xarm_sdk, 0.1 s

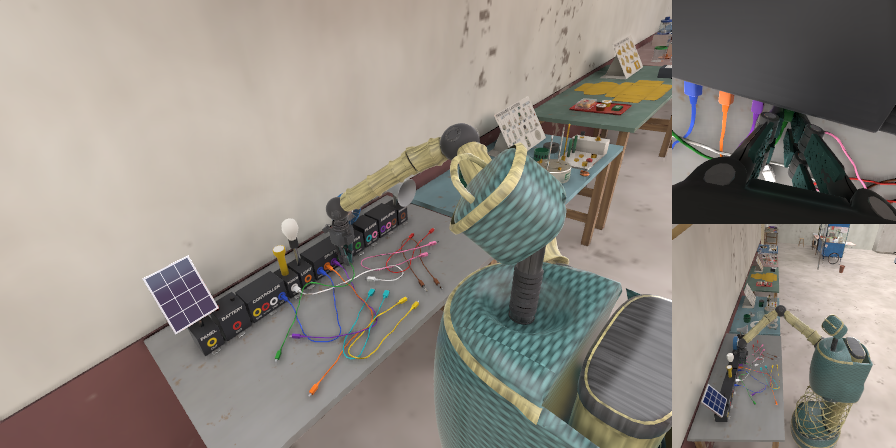R 824 -214 52, -1 -1 -100, -1 -100 1, 12. Base. Camera -153 532 976, 68 -51 -52, -66 -74 -14
arm.set_servo_cartesian([823.9, -213.6, 52.2, 179.5, 0.3, -0.4])
arm.set_gripper_position(88)
base.move(0.0, 0.0, 0.0)

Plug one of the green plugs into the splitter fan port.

arm.set_servo_cartesian([824.1, -212.9, 51.8, 179.5, 0.3, -0.4])
arm.set_gripper_position(181)
base.move(0.2, 0.0, 0.0)
